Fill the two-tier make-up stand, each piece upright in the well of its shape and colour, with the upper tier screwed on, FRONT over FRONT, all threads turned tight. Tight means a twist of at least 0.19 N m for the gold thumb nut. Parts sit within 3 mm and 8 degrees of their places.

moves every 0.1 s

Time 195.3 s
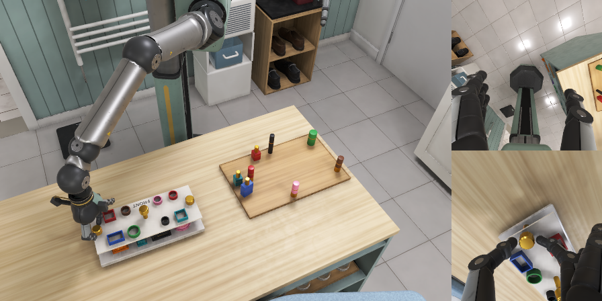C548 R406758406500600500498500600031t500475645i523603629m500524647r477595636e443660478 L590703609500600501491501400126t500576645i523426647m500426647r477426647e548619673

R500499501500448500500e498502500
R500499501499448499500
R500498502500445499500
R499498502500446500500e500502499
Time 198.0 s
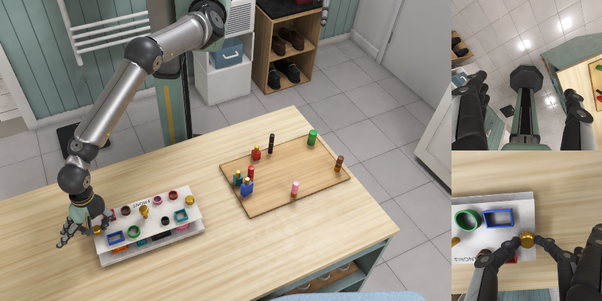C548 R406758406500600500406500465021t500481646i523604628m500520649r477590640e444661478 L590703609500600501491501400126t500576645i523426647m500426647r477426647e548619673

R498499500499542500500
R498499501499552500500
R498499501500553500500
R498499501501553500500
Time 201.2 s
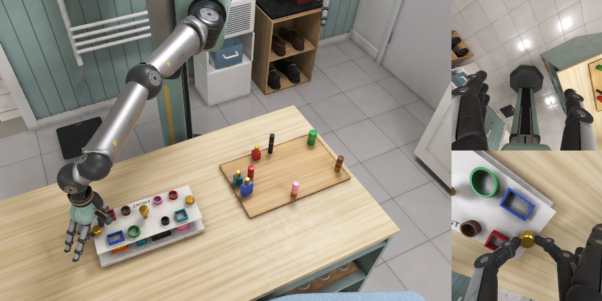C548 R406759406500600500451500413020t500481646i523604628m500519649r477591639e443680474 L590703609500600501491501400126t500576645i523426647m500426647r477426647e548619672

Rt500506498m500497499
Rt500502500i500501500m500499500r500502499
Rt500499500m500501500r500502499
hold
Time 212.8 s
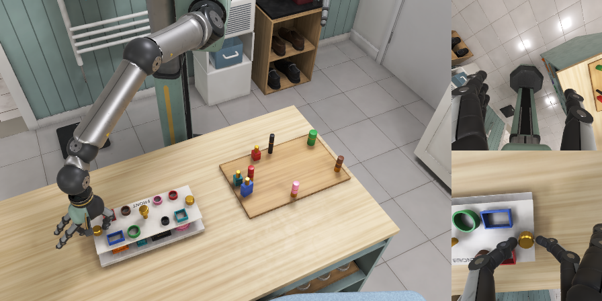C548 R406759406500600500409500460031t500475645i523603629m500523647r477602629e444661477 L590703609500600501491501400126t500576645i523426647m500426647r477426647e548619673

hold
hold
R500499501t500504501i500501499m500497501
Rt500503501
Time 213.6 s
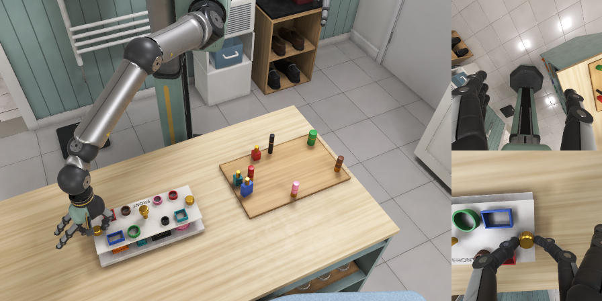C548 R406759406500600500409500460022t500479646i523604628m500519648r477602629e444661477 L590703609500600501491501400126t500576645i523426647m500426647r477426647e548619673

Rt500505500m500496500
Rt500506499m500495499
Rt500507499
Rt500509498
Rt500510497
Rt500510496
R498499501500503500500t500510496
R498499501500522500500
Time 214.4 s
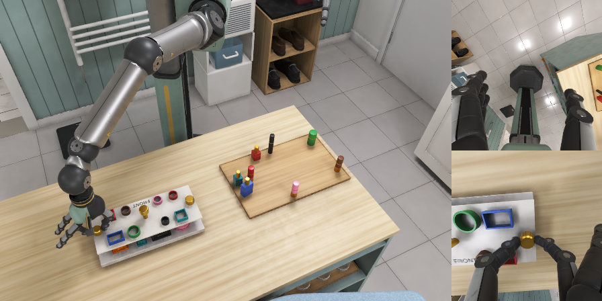C548 R406759406500600500406500465020t500481646i523604628m500519648r477602629e444661477 L590703609500600501491501400126t500576645i523426647m500426647r477426647e548619673

R498499501500542500500
R498499501500551500500
R498499501500553500500
R498499501500554500500e492506502
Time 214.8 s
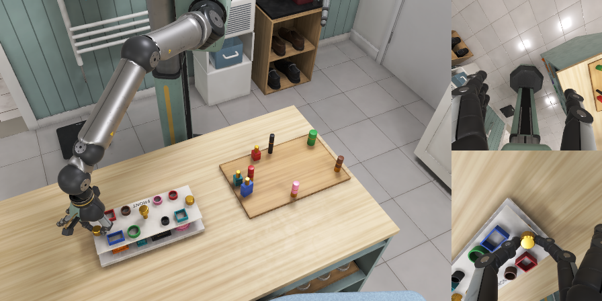C548 R406759406500600500408500539020t500482646i523604628m500520648r477602629e442660479 L590703609500600501491501400126t500576645i523426647m500426647r477426647e548619673

R498499502500554500500
R498499502500553500500
R498499502501553500500
R499499503501553500500
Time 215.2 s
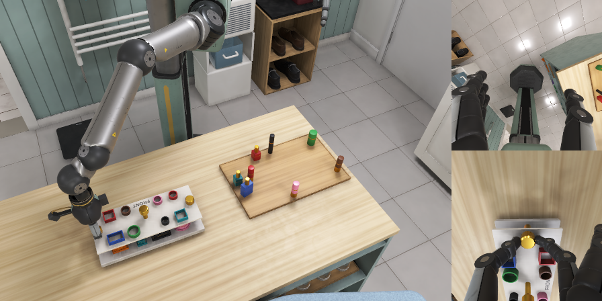C548 R406759405500600499465501594020t500482646i523604628m500520649r477602629e439663479 L590703609500600501491501400126t500576645i523426647m500426647r477426647e548619673

R499499503501553500500
R499499503500552500500
R499499503500553500500
R500498503501553500500e504520493
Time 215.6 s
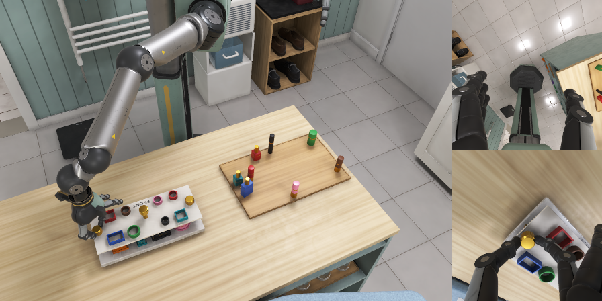C548 R406759405500600499544501590020t500482646i523604628m500520649r477602629e438668479 L590703609500600501491501400126t500576645i523426647m500426647r477426647e548619673

R500499502501553500500
R501499502501552500500
R501499503501553500500
R502499502500552500500
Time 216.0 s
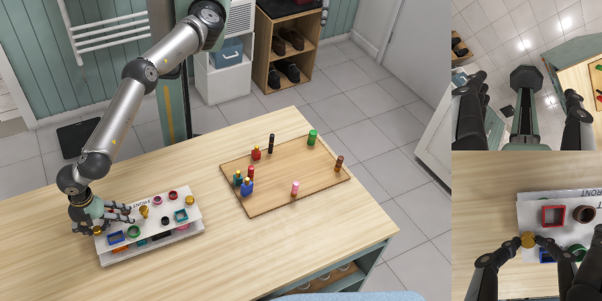C548 R405759406500600500595500531020t500482646i523604628m500520649r477602629e440676476 L590703609500600501491501400126t500576645i523426647m500426647r477426647e548619673

R502499502500552500500e508512495
R502499502500552500500e504506497
R502499502500552500500e503503499
R502499501500552499500e503503499
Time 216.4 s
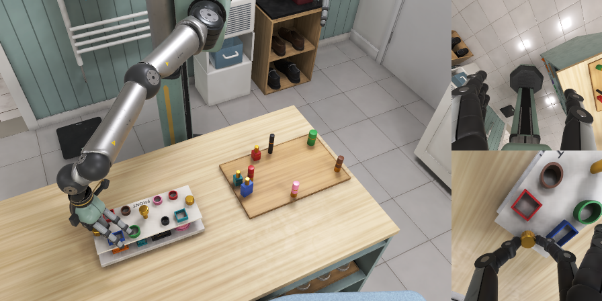C548 R405759406500600499588500452020t500482646i523604628m500520649r477602629e442679475 L590703609500600501491501400126t500576645i523426647m500426647r477426647e548619673

R502499501500552499500e502502499
R502499500500551500500e502501499
R502499500501552500500e503499499
R502499500500552500500e501500499
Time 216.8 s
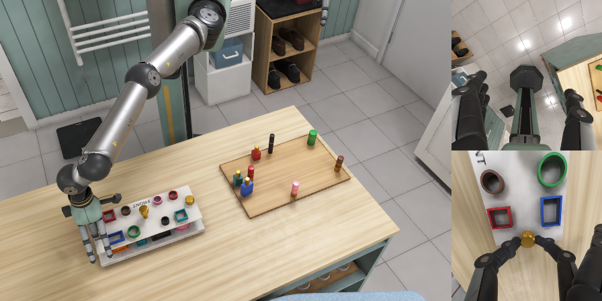C548 R405759406500600500527500404020t500482646i523604628m500520649r477602629e442679474 L590703609500600501491501400126t500576645i523426647m500426647r477426647e548619673

R502499500500552500500e500501498
R502499500500552499500e502502499
R501499499500548500500e504502499
R501499499500530500500
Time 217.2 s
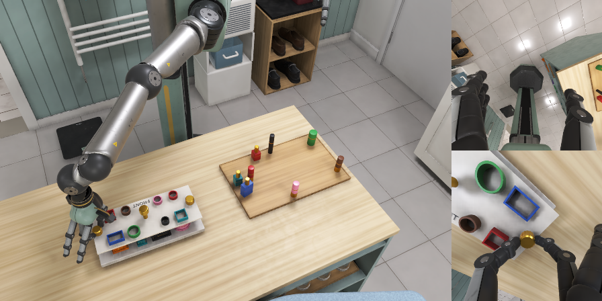C548 R406759406500600500456500410020t500481646i523604628m500519648r477602629e443680474 L590703609500600501491501400126t500576645i523426647m500426647r477426647e548619673

hold
R500499499499501500500
hold
hold
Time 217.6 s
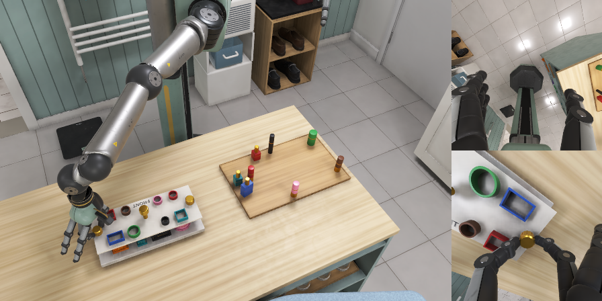C548 R406759406500600500452500412020t500481646i523604628m500519648r477602629e443680474 L590703609500600501491501400126t500576645i523426647m500426647r477426647e548619672

Rt500507498m500496499
Rt500502499m500499499
R501498500t500499500m500501500
R501498500500496500500
R500498501500477500500m500501500
R500499501499457499500t500500499m500502500
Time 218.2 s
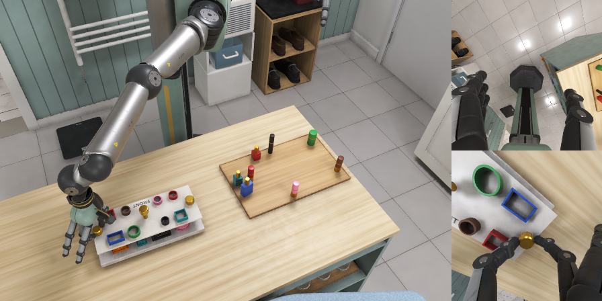C548 R406759406500600500465500406024t500478646i523604628m500520648r477602629e442678474 L590703609500600501491501400126t500576645i523426647m500426647r477426647e548619672

R499498502499449499500t500498499m500504500
R498498502499447500500t500495499m500505499
R499499502499446500500t500495499i500499501
R500500501500448500500t500497499m500502499
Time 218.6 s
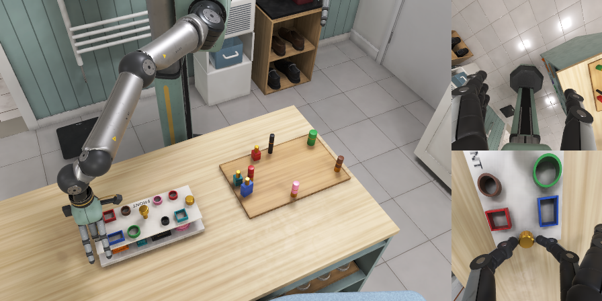C548 R406759406500600500543500409031t500475646i523604628m500524648r477602629e439671478 L590703609500600501491501400126t500576645i523426647m500426647r477426647e548619673

R499499501500448500500t500499499m500500499
R499499502499448499500
R499499502499448499500t500501500
R499499502499448500500
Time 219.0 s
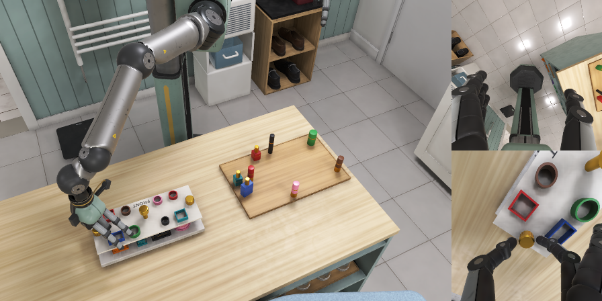C548 R406759406500600500595500468032t500474645i523603629m500524647r477602629e439665479 L590703609500600501491501400126t500576645i523426647m500426647r477426647e548619673

R499499501499448500500
R499498501499448500500
R499499501500449500500
R499499501500448500500
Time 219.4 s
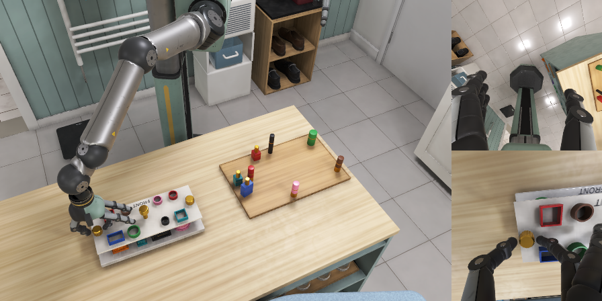C548 R406759406500600500589500546032t500475645i523603629m500524647r477602629e441661479 L590703609500600501491501400126t500576645i523426647m500426647r477426647e548619673

R499499501499449499500
R499499502499448499500
R499499502499449500500
R499499501500448500500
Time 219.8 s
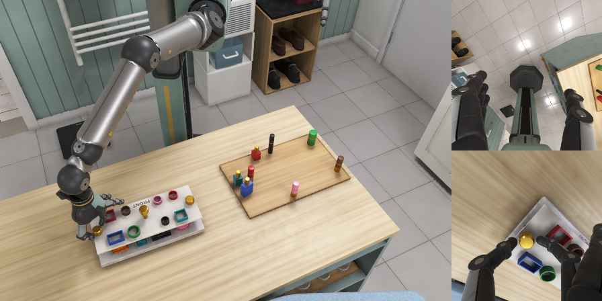C548 R406759406500600500529500596032t500475645i523603629m500524647r477602629e443660478 L590703609500600501491501400126t500576645i523426647m500426647r477426647e548619673

R499499501500449500500
R500499501499448499500e500501500
R499499501499448499500e497501501
R499499501500448500500
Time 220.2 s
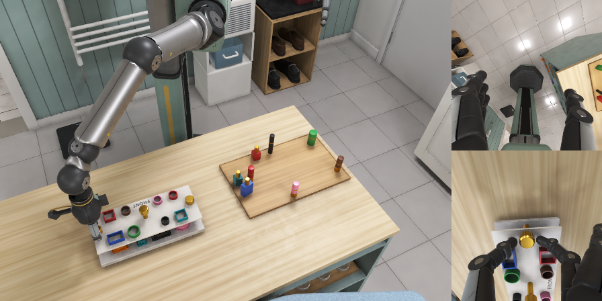C548 R406759406500600500451500587032t500475645i523603629m500524647r477602629e443661478 L590703609500600501491501400126t500576645i523426647m500426647r477426647e548619673

R499499501500448500500e500502500
R500499501500448499500
R500499502500447499500m500499500e499501501
R499499502499448500500
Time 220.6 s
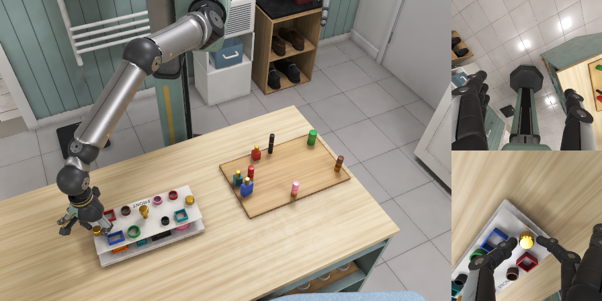C548 R406759406500600500403500526031t500475645i523603629m500524647r477602629e443661478 L590703609500600501491501400126t500576645i523426647m500426647r477426647e548619673

R499498502499448500500e500501499
R499499502500451500500e499501500
R499499501500470500500
hold
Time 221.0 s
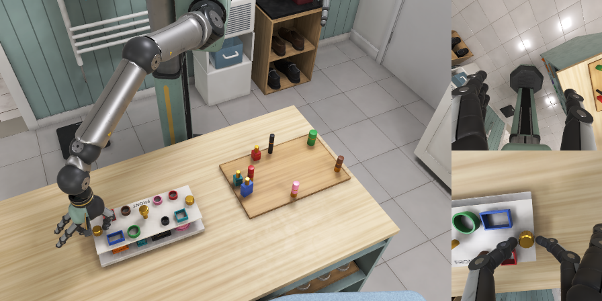C548 R406759406500600500408500461030t500475645i523603629m500523647r477602629e443660478 L590703609500600501491501400126t500576645i523426647m500426647r477426647e548619673

hold
hold
Rt500503501i500501499m500498501
hold
Rt500504501m500498501
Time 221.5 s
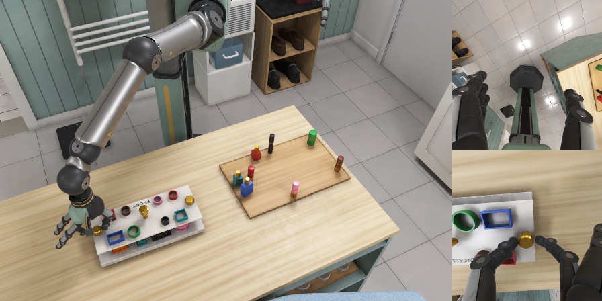C548 R406759406500600500408500461027t500477646i523604628m500522648r477602629e443660478 L590703609500600501491501400126t500576645i523426647m500426647r477426647e548619673

Rt500505500m500497500
Rt500505500m500497500
Rt500505500m500497500
Rt500505500m500497500
Rt500506499m500497500
Rt500508499m500496500
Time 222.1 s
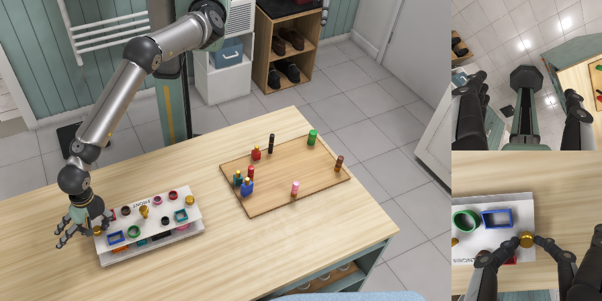C548 R406759406500600500408500461021t500480647i523604628m500519648r477602629e443660478 L590703609500600501491501400126t500576645i523426647m500426647r477426647e548619673

Rt500509497
Rt500510496
Rt500510496
R498499501500503500500t500510496
R498499501500522500500
R498499501500542500500
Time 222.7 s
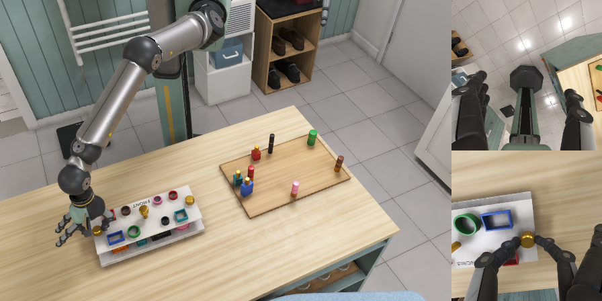C548 R406759406500600500403500474021t500482646i523604628m500520649r477602629e443660478 L590703609500600501491501400126t500576645i523426647m500426647r477426647e548619673

R498499501500551500500
R498499501500552500500
R498499501500553500500
R497498502500554501500
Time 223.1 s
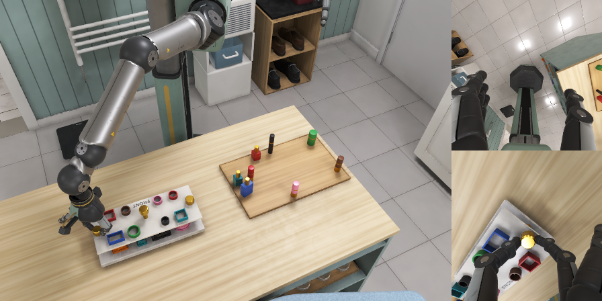C548 R406759406501600500413501549020t500482646i523604628m500520649r477602629e440661479 L590703609500600501491501400126t500576645i523426647m500426647r477426647e548619673

R498498502500554501500
R498499502501553500500
R498499503501553500500
R499499503501553500500e498516497
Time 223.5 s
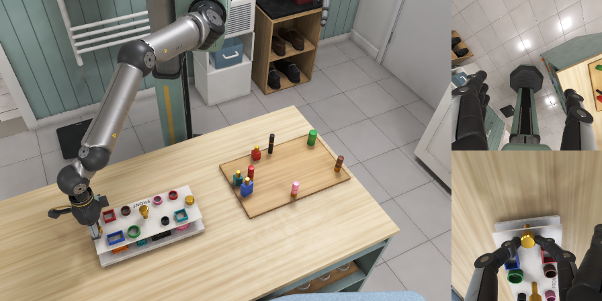C548 R406759405500600500476500597021t500482646i523604628m500520649r477602629e439664479 L590703609500600501491501400126t500576645i523426647m500426647r477426647e548619673

R499498503500553500500
R500498503500553500500
R500498503501553500500
R500499503501553500500
